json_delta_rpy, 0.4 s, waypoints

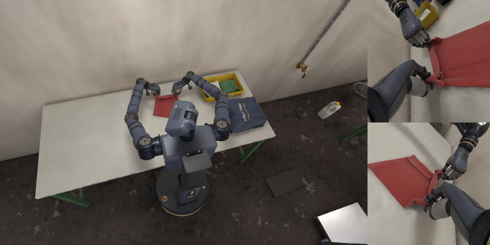R 627 -107 860, 0 0 -100, 11 99 0, 3, tips 18 41 122, 21 59 125, 4 60 124, -13 56 122, -28 57 109. L 668 71 858, 7 1 -100, -14 99 0, 1, tips 17 -41 123, 21 -60 126, 4 -56 124, -12 -53 121, -27 -55 109. Base. Camera -368 184 2170, 47 -18 -87, -28 -96 5

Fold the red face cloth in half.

{"right": {"position": {"x": 15.5, "y": -4.1, "z": -21.6}, "rotation": {"roll": 0.1, "pitch": -0.2, "yaw": -2.3}, "grip": 0.00, "thumb": {"thumb_x": -1.0, "thumb_y": 10.4, "thumb_z": -4.2}, "index": {"index_x": -0.5, "index_y": -8.0, "index_z": -2.9}, "middle": {"middle_x": 0.3, "middle_y": -1.4, "middle_z": -0.3}, "ring": {"ring_x": 0.0, "ring_y": 0.6, "ring_z": -0.1}, "little": {"little_x": 0.1, "little_y": 0.0, "little_z": 0.0}}, "left": {"position": {"x": 20.1, "y": -4.6, "z": -20.1}, "rotation": {"roll": 0.5, "pitch": -1.9, "yaw": 0.0}, "grip": 0.00, "thumb": {"thumb_x": -0.3, "thumb_y": -10.5, "thumb_z": -4.3}, "index": {"index_x": -0.9, "index_y": 10.1, "index_z": -3.6}, "middle": {"middle_x": 0.1, "middle_y": 0.5, "middle_z": -0.2}, "ring": {"ring_x": 0.0, "ring_y": -0.6, "ring_z": 0.0}}, "base": {"forward": 0.1, "left": 0.0, "turn_left": 0.0}}
